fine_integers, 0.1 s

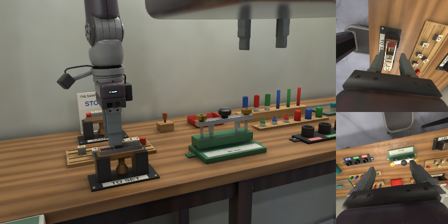R 323 -134 282, 0 0 -100, 0 100 0, 94. L 364 226 97, 1 0 -100, 100 -1 1, 44. Base. Camera -267 331 309, 91 -34 -25, -36 -93 -3
32343,-13392,28184,2,-31393,13,9400,36439,22586,9743,22328,22034,103,4370,0,0,0

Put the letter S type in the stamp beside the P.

32310,-13410,28192,2,-31391,-8,9400,39209,20919,10960,22327,22047,101,4370,5,-7,-1
